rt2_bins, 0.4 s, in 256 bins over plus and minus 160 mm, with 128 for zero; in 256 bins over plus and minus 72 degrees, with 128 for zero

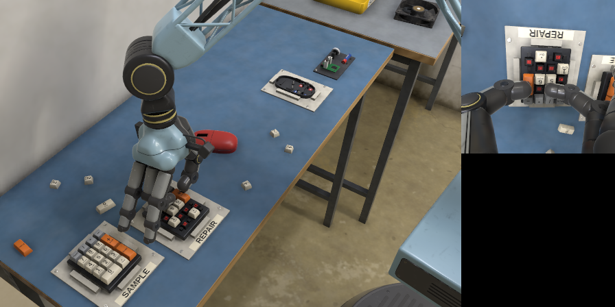R 565 362 49, -18 4 -98, -15 99 6, 18, tips 0 -22 158, 30 114 165, 0 19 160, -30 117 164. Base. Camera 83 747 780, 47 -53 -71, -74 -67 1

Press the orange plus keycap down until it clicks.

0 125 130 119 130 136 128 226 128 128 128 128 131 125 128 128 128 128 129 127 128 128 128
